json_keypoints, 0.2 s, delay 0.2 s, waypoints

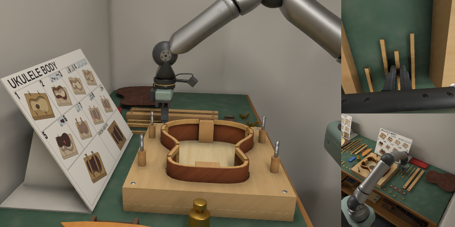R 644 -45 26, 0 0 -100, 0 100 0, 7. Base. Camera 545 995 398, 7 -95 -31, -100 -8 1
{"arm": {"points": [644.0, -44.8, 145.8, 643.8, -58.4, 25.8, 643.8, -31.5, 25.8]}, "base": [0.0, 0.0, 0.000]}

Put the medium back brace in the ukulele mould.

{"arm": {"points": [643.7, -44.9, 193.5, 643.6, -55.1, 73.5, 643.6, -35.1, 73.5]}}
